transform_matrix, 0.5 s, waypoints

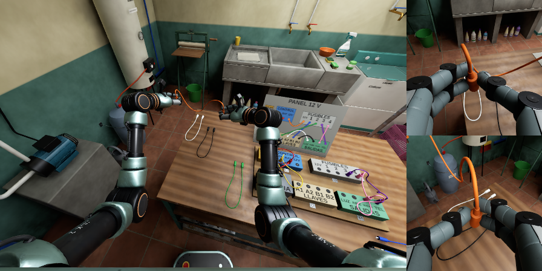R 675 -92 308, 72 51 -47, 61 -79 7, 4, tips 0 -11 145, 12 8 146, -12 13 146. L 728 125 344, 79 -42 -46, -48 -88 -3, 4, tips 0 10 145, 12 -9 146, -12 -13 146. Base. Head 0 48. Camera 134 0 747, 67 0 -74, 0 -100 0
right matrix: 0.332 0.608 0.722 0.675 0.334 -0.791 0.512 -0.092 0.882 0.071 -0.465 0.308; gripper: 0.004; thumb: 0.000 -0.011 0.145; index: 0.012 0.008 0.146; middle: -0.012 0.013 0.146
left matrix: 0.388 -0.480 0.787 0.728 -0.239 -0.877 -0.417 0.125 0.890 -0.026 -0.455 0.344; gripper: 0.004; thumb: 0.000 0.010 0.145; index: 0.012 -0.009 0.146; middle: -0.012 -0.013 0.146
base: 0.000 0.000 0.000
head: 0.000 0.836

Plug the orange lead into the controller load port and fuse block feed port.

right matrix: 0.346 0.534 0.771 0.676 0.303 -0.842 0.447 -0.101 0.888 0.079 -0.453 0.321; gripper: 0.000; thumb: 0.000 0.001 0.139; index: 0.012 -0.001 0.142; middle: -0.012 0.002 0.142
left matrix: 0.375 -0.317 0.871 0.728 -0.216 -0.944 -0.250 0.143 0.902 -0.095 -0.422 0.321; gripper: 0.000; thumb: 0.000 -0.007 0.136; index: 0.012 0.004 0.140; middle: -0.012 0.001 0.141
